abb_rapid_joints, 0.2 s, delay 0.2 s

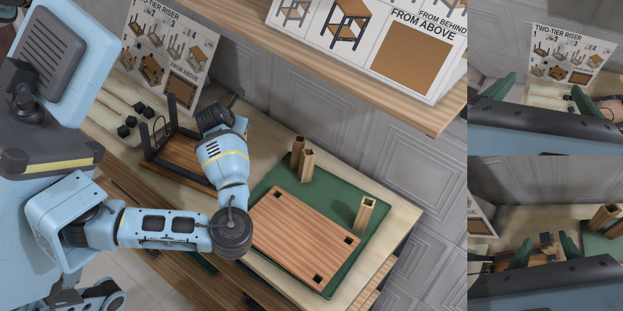R joints 120 58 -74 115 -117 67 44, 613 -243 174, 70 20 -69, 27 -96 0, 54. L joints 125 66 -43 124 77 -102 -132, 489 341 351, 76 0 -65, -1 -100 -1, 110. Torso joints 319. Base. Camera -161 -914 1158, 50 45 -74, 67 -74 1
T_ROB_R: MoveAbsJ [119.5,58.2,-74.3,115.0,-117.4,67.1,44.3], vmax, fine, tool0;
T_ROB_R: g_MoveTo 54.3;
T_ROB_L: MoveAbsJ [125.4,66.3,-42.7,124.0,77.0,-101.8,-131.9], vmax, fine, tool0;
T_ROB_L: g_MoveTo 110.0;
Set_torso [319.2];
Set_base [0.0,0.0,0.0];

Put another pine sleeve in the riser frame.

T_ROB_R: MoveAbsJ [125.3,60.9,-68.3,106.5,-97.2,67.9,20.3], vmax, fine, tool0;
T_ROB_L: MoveAbsJ [124.3,66.3,-42.0,124.3,76.6,-101.8,-131.8], vmax, fine, tool0;
Set_torso [322.1];
